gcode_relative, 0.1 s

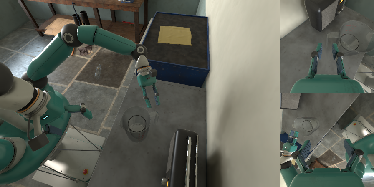R 476 -11 261, 28 13 -95, -73 -61 -30, 96. L 679 209 133, 45 -68 -58, -81 -58 4, 31. Camera 722 -133 662, -17 57 -80, 96 26 -2

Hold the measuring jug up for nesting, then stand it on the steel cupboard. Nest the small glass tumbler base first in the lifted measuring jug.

T2 G91 G1 X-6.0 Y9.2 Z13.6 A0.2 B0.3 C0.2 S70.6
